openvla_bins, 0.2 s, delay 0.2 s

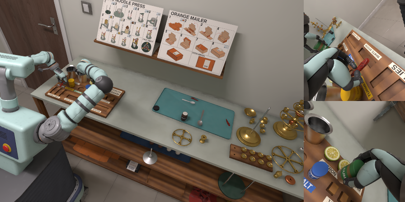R -402 -151 1384, -8 71 70, 31 -65 69, 32, tips 13 16 104, 18 61 105, 4 61 105. L -625 -125 1394, -9 70 70, -93 -31 20, 2, tips 16 -28 90, 16 -47 92, 5 -37 55. Base. Camera 1056, 9 -71 -70

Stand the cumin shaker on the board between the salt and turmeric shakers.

128 128 128 128 128 128 56 128 128 128 128 128 128 128 128 128 128 128 127 128 128 128 0 128 128 128 128 128 128 128 128 128 125 140 128
